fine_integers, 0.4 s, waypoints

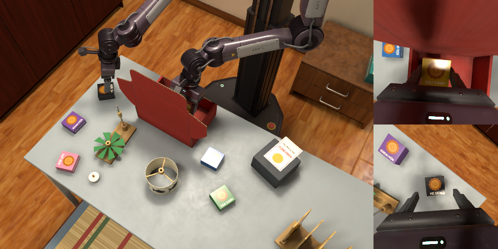R 565 -228 87, 20 -13 -97, -56 -83 0, 88. L 461 91 111, 35 8 -93, 24 -97 0, 63. Base. Camera 897 622 1205, -33 -38 -87, -74 68 -2
56536,-22823,8741,29167,-8903,3532,8800,46135,9095,11104,-30247,-3762,-5664,6344,0,0,0

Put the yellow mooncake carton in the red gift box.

57432,-23245,3892,29209,-8775,3509,8800,47662,9557,4811,-30619,-3787,-3803,5452,4,0,-1
